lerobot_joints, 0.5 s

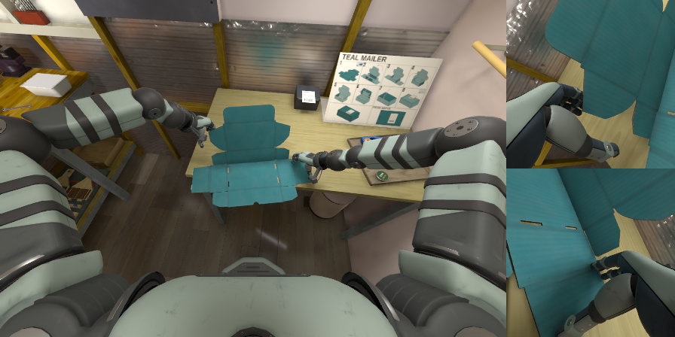R joints 107 34 22 97 -4 8 -66, 528 -201 870, 2 2 -100, 83 56 2, 81, tips 12 -14 102, 17 88 105, 3 98 104, -10 89 102. L joints 108 41 65 96 46 6 -58, 574 172 1011, -3 1 -100, -92 39 4, 64, tips 12 -2 104, 18 -78 106, 3 -78 105, -10 -78 102. Torso joints 805. Base. Head 0 58. Camera 120 3 1524, 53 0 -85, 0 -100 0
{"right_j1.pos": 107.5, "right_j2.pos": 34.2, "right_j3.pos": 21.5, "right_j4.pos": 97.5, "right_j5.pos": -4.3, "right_j6.pos": 8.0, "right_j7.pos": -65.7, "right_grip.pos": 100, "right_thumb_x.pos": 11.5, "right_thumb_y.pos": -14.0, "right_thumb_z.pos": 101.8, "right_index_x.pos": 17.3, "right_index_y.pos": 87.8, "right_index_z.pos": 104.7, "right_middle_x.pos": 3.4, "right_middle_y.pos": 97.6, "right_middle_z.pos": 103.8, "right_ring_x.pos": -10.5, "right_ring_y.pos": 88.8, "right_ring_z.pos": 102.1, "left_j1.pos": 108.2, "left_j2.pos": 40.7, "left_j3.pos": 64.6, "left_j4.pos": 95.5, "left_j5.pos": 45.7, "left_j6.pos": 6.2, "left_j7.pos": -57.8, "left_grip.pos": 79, "left_thumb_x.pos": 12.2, "left_thumb_y.pos": -1.6, "left_thumb_z.pos": 104.3, "left_index_x.pos": 17.9, "left_index_y.pos": -78.1, "left_index_z.pos": 105.5, "left_middle_x.pos": 3.2, "left_middle_y.pos": -77.7, "left_middle_z.pos": 105.3, "left_ring_x.pos": -10.5, "left_ring_y.pos": -78.4, "left_ring_z.pos": 102.0, "t1.pos": 805.1, "forward.pos": 0.0, "left.pos": 0.0, "turn_left.pos": 0.0, "pan.pos": 0.0, "tilt.pos": 57.9}

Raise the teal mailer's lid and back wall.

{"right_j1.pos": 105.0, "right_j2.pos": 34.7, "right_j3.pos": 21.3, "right_j4.pos": 96.6, "right_j5.pos": -6.0, "right_j6.pos": 8.6, "right_j7.pos": -66.9, "right_grip.pos": 97, "right_thumb_x.pos": 12.3, "right_thumb_y.pos": -1.6, "right_thumb_z.pos": 105.8, "right_index_x.pos": 17.3, "right_index_y.pos": 83.8, "right_index_z.pos": 106.0, "right_middle_x.pos": 3.0, "right_middle_y.pos": 85.8, "right_middle_z.pos": 105.8, "right_ring_x.pos": -10.5, "right_ring_y.pos": 83.8, "right_ring_z.pos": 102.1, "left_j1.pos": 113.2, "left_j2.pos": 45.3, "left_j3.pos": 64.4, "left_j4.pos": 109.9, "left_j5.pos": 51.8, "left_j6.pos": 5.3, "left_j7.pos": -54.1, "left_grip.pos": 79, "left_thumb_x.pos": 12.3, "left_thumb_y.pos": -1.4, "left_thumb_z.pos": 104.2, "left_index_x.pos": 16.9, "left_index_y.pos": -76.9, "left_index_z.pos": 105.6, "left_middle_x.pos": 3.2, "left_middle_y.pos": -77.5, "left_middle_z.pos": 105.3, "left_ring_x.pos": -10.5, "left_ring_y.pos": -78.3, "left_ring_z.pos": 102.0, "t1.pos": 804.1, "forward.pos": 0.1, "left.pos": 0.1, "turn_left.pos": 0.0, "pan.pos": 0.1, "tilt.pos": 57.9}
